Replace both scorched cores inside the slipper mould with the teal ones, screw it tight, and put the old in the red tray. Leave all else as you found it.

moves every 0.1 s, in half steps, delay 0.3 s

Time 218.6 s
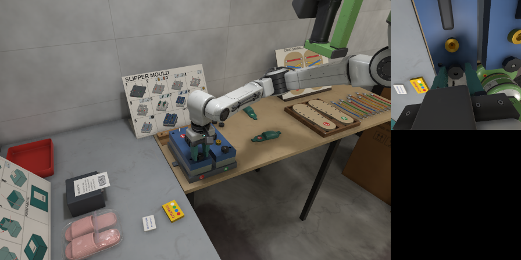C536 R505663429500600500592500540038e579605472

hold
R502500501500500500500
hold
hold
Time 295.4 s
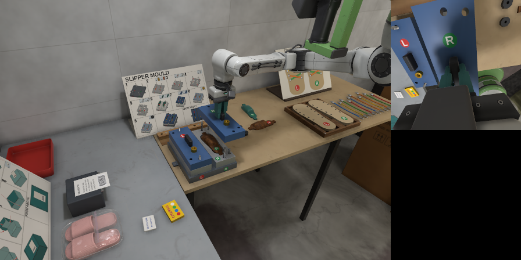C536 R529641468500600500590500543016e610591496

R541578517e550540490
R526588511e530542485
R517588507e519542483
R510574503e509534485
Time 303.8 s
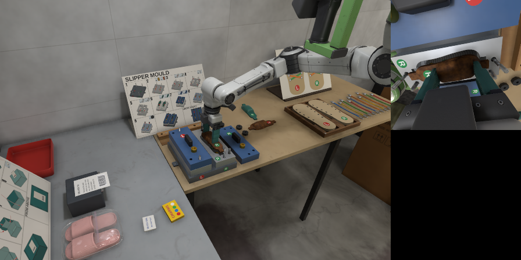C536 R517668468500600500458500591071e598590492

R586486535500448500500e584476538
R604490543500438500500e600474539
R614494547498434499500e608470534
R617498546498434499500e610468526
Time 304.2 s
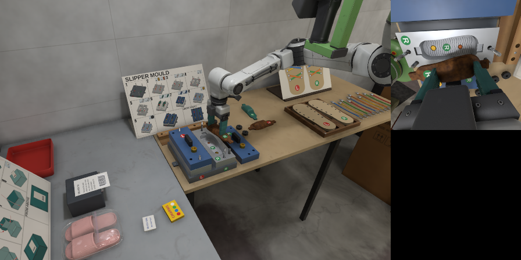C536 R526660471500600500441499581071e604584496

R617502546500434500500e613466518
R615508545501432498500e610470510
R611522545501432498500e601474502
R606540542500432500500e589484495
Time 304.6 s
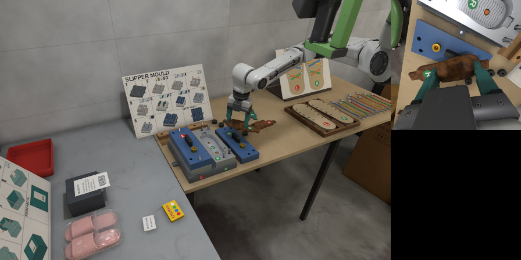C536 R551659481499600500410500544071e627578503

R591564535498434499500e568502491
R570584527501436498500e542516492
R541584517501444498500e510528494
R519570507500458500500e495528497
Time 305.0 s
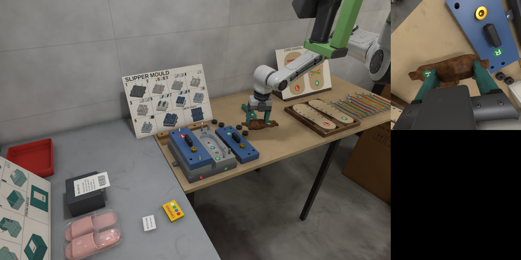C536 R574666490499600500400499494071e650573504

R506550501500478500500
R503534499
R500516500
R500508500500500500512
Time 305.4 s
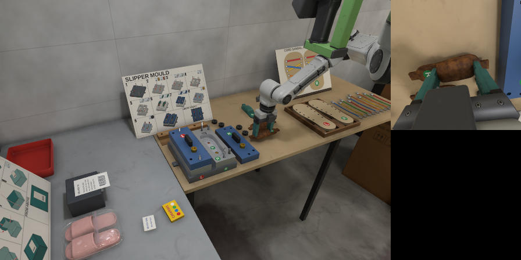C536 R582684493500600500409500459071e654578502

R500502500
hold
hold
hold
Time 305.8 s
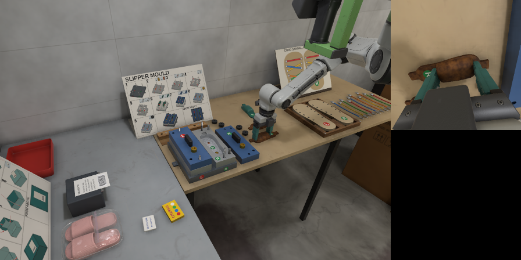C536 R582687493500600500409500458071e653581502

hold
hold
hold
R500476500
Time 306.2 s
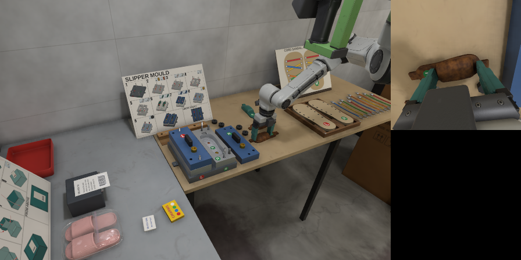C536 R582687493500600500409500458083e653581502

R499454502500502500500
R500450512500512500500
R499458530500526500500
R493470566500552500500
R489482601500576500500
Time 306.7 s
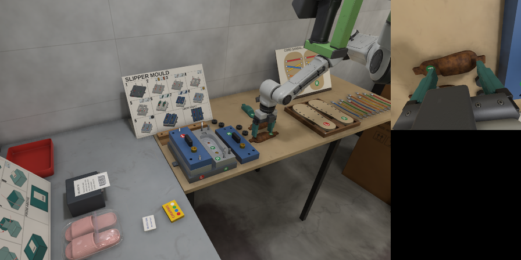C536 R582681493500600500409500459083e654578502

R489490621500592500500e493508500
R490494631500598500500e480510502
R489496636500600500500
R488498635500600500500
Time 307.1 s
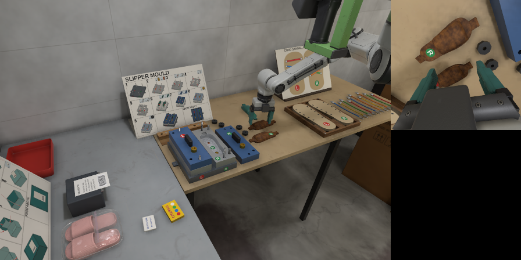C536 R581676510500600500400500503083e656576502

R487500632501600498500e439524501
R489500624503594499500e427522501
R490498603503578499500e429518498
R495500576502558501500e438516498
